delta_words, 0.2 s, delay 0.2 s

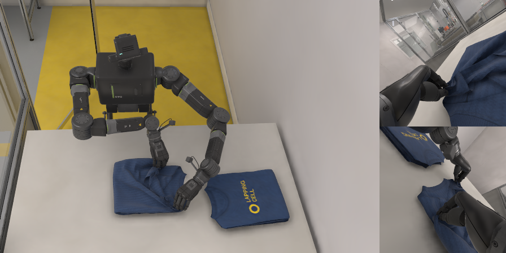R -8 1621 1141, 1 100 -3, 44 -4 -90, 0, tips 15 46 125, 23 51 126, 7 45 124, -13 47 122, -28 49 109. L 68 1621 922, -32 88 -34, 61 47 64, 0, tips 14 -39 126, 21 -54 127, 1 -53 127, -13 -47 122, -28 -49 109. Base. Camera 2465, 6 76 65, 100 -8 0

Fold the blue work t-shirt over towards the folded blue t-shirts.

R right 1 up 2 tipaway 0 open 8t500483500i499513500m497523502r500522500l499520501 L right 2 up 1 open 11t501512499i500486499m502487499r499474502l499480501 B500500500
